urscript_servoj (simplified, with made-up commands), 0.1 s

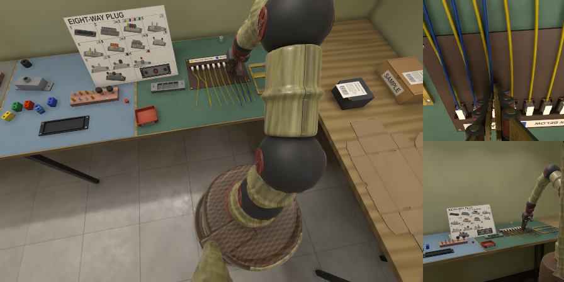R joints 27 7 39 90 12 17 -18, 635 -283 31, 44 -15 -88, 33 94 0, 1. Torso joints 29. Base. Camera 30 160 736, 37 -20 -91, -47 -88 0
servoj([0.4641, 0.1241, 0.6784, 1.5658, 0.2109, 0.2943, -0.3118])
rq_move(253)
set_torso([0.029])
set_base([0.000, 0.000, 0.0000])

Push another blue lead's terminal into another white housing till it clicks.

servoj([0.4645, 0.1304, 0.6761, 1.5586, 0.2104, 0.2964, -0.3122])
rq_move(255)
set_base([0.000, 0.000, 0.0001])
